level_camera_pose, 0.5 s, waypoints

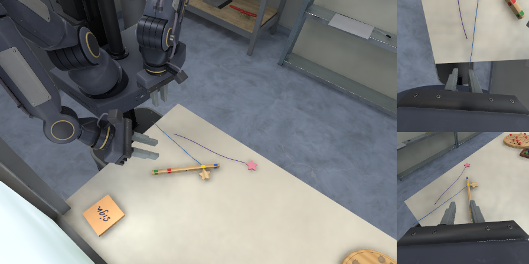R -80 562 352, 81 58 13, 15 1 -99, 32. L -79 558 530, 0 100 0, -71 0 -71, 22. Camera 660, 6 80 59, 100 -7 0
R480640338581558513515501401032 L480640382500600500429500429022

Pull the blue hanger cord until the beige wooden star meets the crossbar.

done
